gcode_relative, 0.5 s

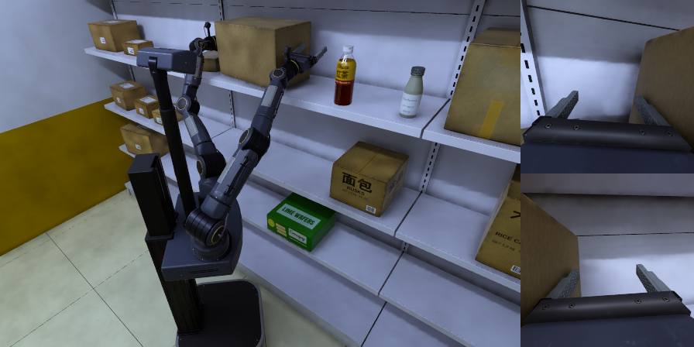R 546 339 1575, 74 56 38, 60 -80 2, 106. L 209 786 1553, 80 60 -1, 60 -80 0, 106. Camera 230 -1009 1880, 4 83 -56, 100 -8 -5

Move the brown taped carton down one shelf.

T1 G91 G1 X0.0 Y-0.1 Z11.5 A0.0 B0.0 C0.0 S110.0
T2 G91 G1 X-1.2 Y-1.0 Z10.7 A0.0 B0.0 C0.0 S110.0
